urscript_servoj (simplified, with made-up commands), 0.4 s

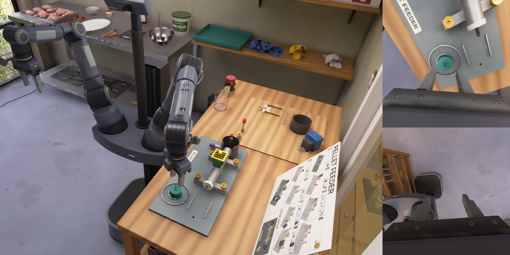R joints -32 -13 -24 88 -26 105 2, 301 -339 250, 0 0 -100, 0 -100 0, 70. L joints 1 6 -22 92 -18 76 132, 376 415 109, -2 1 -100, 50 87 0, 44. Torso joints 586. Base. Camera 1004 720 910, -72 -30 -62, -42 91 5
right: servoj([-0.5614, -0.2197, -0.4229, 1.5444, -0.4509, 1.8254, 0.0384])
right: rq_move(93)
left: servoj([0.0113, 0.1024, -0.3772, 1.6140, -0.3127, 1.3285, 2.2995])
left: rq_move(154)
set_torso([0.586])
set_base([0.000, 0.000, 0.0000])

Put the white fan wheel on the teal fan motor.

left: servoj([0.0009, 0.0772, -0.3756, 1.4088, -0.3121, 1.5498, 2.3162])
left: rq_move(173)
set_base([0.000, 0.000, -0.0006])
